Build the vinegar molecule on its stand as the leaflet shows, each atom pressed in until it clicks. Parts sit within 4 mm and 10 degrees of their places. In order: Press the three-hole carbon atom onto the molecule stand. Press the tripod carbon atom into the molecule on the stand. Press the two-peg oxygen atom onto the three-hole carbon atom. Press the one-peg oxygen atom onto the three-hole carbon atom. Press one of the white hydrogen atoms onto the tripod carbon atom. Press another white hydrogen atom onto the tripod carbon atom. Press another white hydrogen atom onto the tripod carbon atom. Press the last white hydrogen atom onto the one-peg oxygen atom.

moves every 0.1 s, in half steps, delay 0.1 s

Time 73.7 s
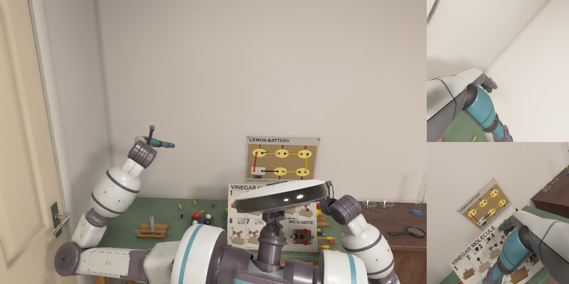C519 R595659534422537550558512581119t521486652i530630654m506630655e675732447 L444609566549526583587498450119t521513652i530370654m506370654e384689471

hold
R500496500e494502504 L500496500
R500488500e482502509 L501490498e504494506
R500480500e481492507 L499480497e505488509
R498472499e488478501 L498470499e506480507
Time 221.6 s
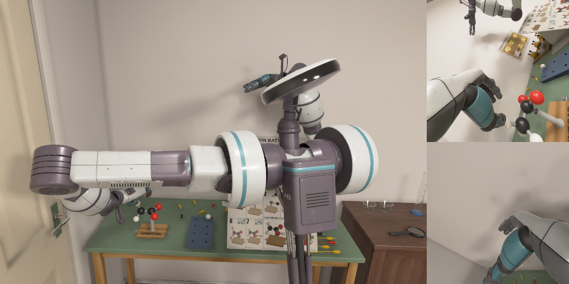C519 R546554617407538501506512599119t521486652i530630654m506630655e641636598 L422678565498566575430553452038t521471653i534413654m509413654e404582428

L604514521508524516500
L603520524508524516500
L604522526508524516500
L603526527508526516500
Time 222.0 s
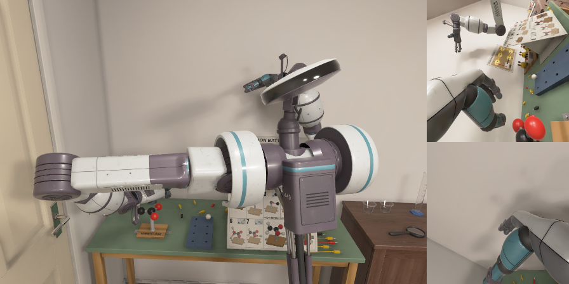C519 R546554617407538501506512599119t521486652i530630654m506630655e641636598 L444681570504561579416545469038t521471653i534413654m509413654e402589432

L603530527506526517500
L601532528506524517500
L599536529508524516500
L597540528508526516500
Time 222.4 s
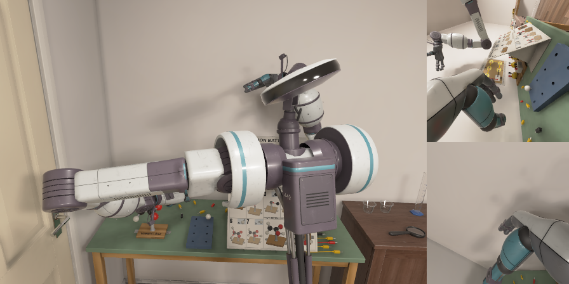C519 R546554617407538501506512599119t521486652i530630654m506630655e641635599 L467687576511557581407534488038t521471653i534413654m509413654e401603440

L594546528506526517500e501568561
L589550528505524518500e504560573
L579556530505524516500e507556577
L565562527504522514500
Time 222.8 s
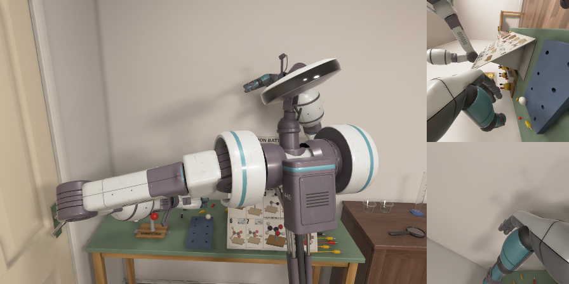C519 R546554617407538501506512599119t521486652i530630654m506630655e641635598 L489700583520554582403521510038t521471653i534413654m509413654e402622457

L546558523502516511500
L529548519502510506500
L515534512500506504500
L506518506
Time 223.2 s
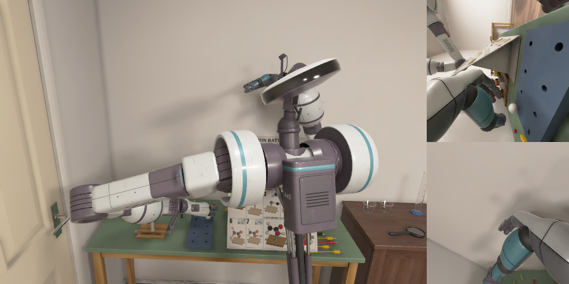C519 R546554617407538501506512599119t521486652i530630654m506630655e641635598 L497710587524553581403515519038t521471653i534413654m509413654e404630467

L499506503
L500502500
L500500500
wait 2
L501504502
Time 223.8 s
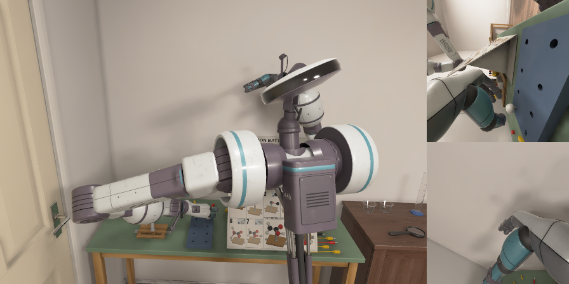C519 R546554617407538501506512599119t521486652i530630654m506630655e642635598 L497711588524554581403514519038t521471653i534413654m509413654e404630468

L502508506
L504514509498500501500
L505520511
L503524512498498501500
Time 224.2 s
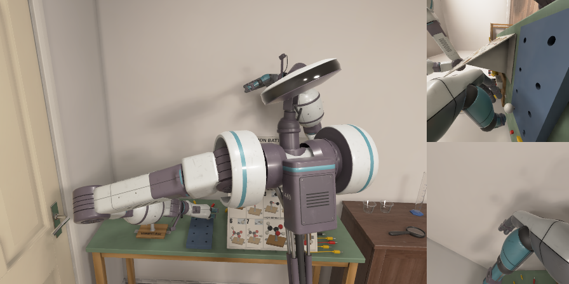C519 R546554617407538501506512599119t521486652i530630654m506630655e641635598 L498713589524554581403514519038t521471653i534413654m509413654e405632469

L503524512
L505520511
L504518509
L500514507
